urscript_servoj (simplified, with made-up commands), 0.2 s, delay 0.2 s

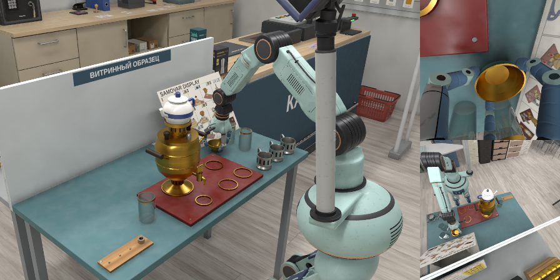R joints 10 40 93 -4 29 25, 541 -112 21, 13 -8 -99, 84 -52 16, 73, tips 0 -26 146, 46 26 147, -48 27 147. Torso joints 239. Base. Camera -483 1224 879, 56 -70 -44, -77 -64 3
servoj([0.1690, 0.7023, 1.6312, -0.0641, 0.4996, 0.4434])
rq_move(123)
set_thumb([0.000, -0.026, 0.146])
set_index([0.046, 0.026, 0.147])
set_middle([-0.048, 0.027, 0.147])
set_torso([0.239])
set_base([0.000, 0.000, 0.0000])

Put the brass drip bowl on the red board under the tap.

servoj([0.1700, 0.6596, 1.6358, -0.0596, 0.5368, 0.4375])
rq_move(150)
set_thumb([0.000, -0.021, 0.144])
set_index([0.037, 0.021, 0.146])
set_middle([-0.038, 0.022, 0.146])
